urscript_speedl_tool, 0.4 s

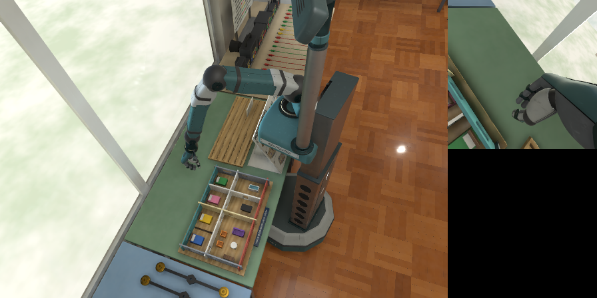R -311 1312 806, 38 92 -9, -92 39 7, 14, tips 15 33 124, 21 61 126, 4 62 126. Base. Camera 2203, -10 82 57, 99 12 0

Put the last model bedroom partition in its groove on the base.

speedl(in_tool([-0.060, 0.080, -0.027, 0.35, 0.44, 0.90]), a=5)
rq_move(218)
set_thumb([0.000, 0.000, 0.000])
set_index([0.000, 0.000, 0.000])
set_middle([0.000, 0.000, 0.000])
set_base([0.000, 0.000, 0.000])
